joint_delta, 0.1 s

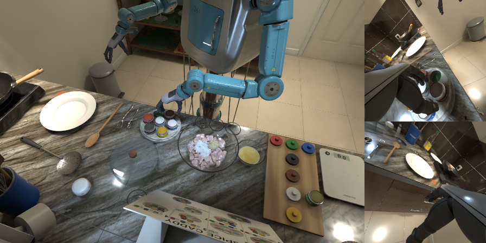R joints -13 41 7 109 35 -58 9, 383 -405 103, 0 0 -100, 100 0 0, 96, tips 15 -12 123, 21 106 124, 4 106 125. L joints 11 28 -39 110 26 -62 4, 379 101 82, 0 0 -100, -76 65 0, 57, tips 15 -11 125, 24 -83 126, 6 -83 125. Torso joints 496. Base. Camera 728 645 796, -38 -50 -78, -79 61 -1

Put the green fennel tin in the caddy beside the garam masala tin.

L469525555553468463575503t500502500i500499500m500498500 B500500500
